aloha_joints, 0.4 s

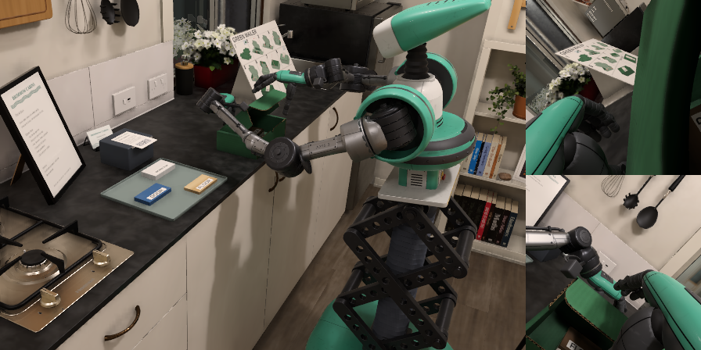R joints 81 29 -69 131 19 -96 71, 475 23 1073, 49 9 -87, 85 16 50, 96, tips 15 -12 123, 21 106 124, 4 106 125, -12 107 122, -28 105 102. L joints 66 14 -36 60 91 -67 -58, 641 -12 962, 12 -45 -89, -21 86 -46, 41, tips 15 -19 124, 21 -75 125, 4 -75 126, -12 -75 122, -28 -78 109. Torso joints 232. Base. Camera -172 1481 1631, 37 -81 -46, -90 -44 6
[1.157, 0.242, -0.620, 1.042, 1.586, -1.163, -1.010, 0.42, 0.015, -0.019, 0.124, 0.021, -0.075, 0.125, 0.004, -0.075, 0.126, -0.012, -0.075, 0.122, -0.028, -0.078, 0.109, 1.420, 0.498, -1.199, 2.279, 0.339, -1.678, 1.246, 1.00, 0.015, -0.012, 0.123, 0.021, 0.106, 0.124, 0.004, 0.106, 0.125, -0.012, 0.107, 0.122, -0.028, 0.105, 0.102, 0.232, 0.000, 0.000, 0.000]

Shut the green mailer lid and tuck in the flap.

[1.157, 0.242, -0.620, 1.042, 1.586, -1.163, -1.010, 0.42, 0.015, -0.019, 0.124, 0.021, -0.075, 0.125, 0.004, -0.075, 0.125, -0.012, -0.076, 0.121, -0.028, -0.078, 0.109, 1.440, 0.475, -1.158, 2.253, 0.419, -1.711, 1.219, 1.00, 0.015, -0.008, 0.124, 0.021, 0.098, 0.125, 0.004, 0.102, 0.125, -0.012, 0.102, 0.122, -0.028, 0.102, 0.104, 0.231, 0.000, 0.000, 0.000]
